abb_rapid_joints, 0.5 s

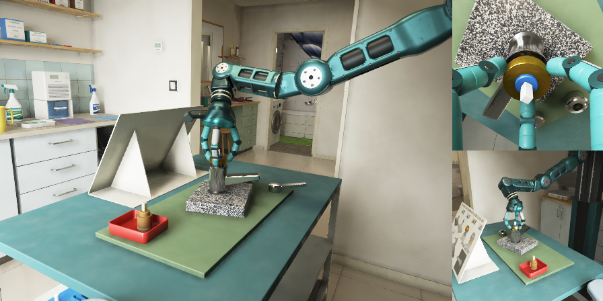R joints 6 56 41 39 -108 78, 629 7 145, 1 -1 -100, 24 -97 1, 49, tips 0 -33 153, 28 16 153, -28 16 152. Torso joints 756. Camera 266 819 371, 38 -90 -22, -92 -39 4
MoveAbsJ [6.1,56.1,40.9,39.1,-107.9,78.4], vmax, fine, tool0;
g_MoveTo 48.6;
Set_thumb [0.0,-33.3,152.7];
Set_index [27.5,15.9,152.5];
Set_middle [-28.3,16.3,152.5];
Set_torso [756.3];

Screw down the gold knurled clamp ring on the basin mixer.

MoveAbsJ [6.5,48.5,56.9,40.3,-100.3,101.6], vmax, fine, tool0;
g_MoveTo 30.3;
Set_thumb [0.0,-19.3,148.2];
Set_index [11.1,6.9,145.7];
Set_middle [-11.0,6.5,145.5];
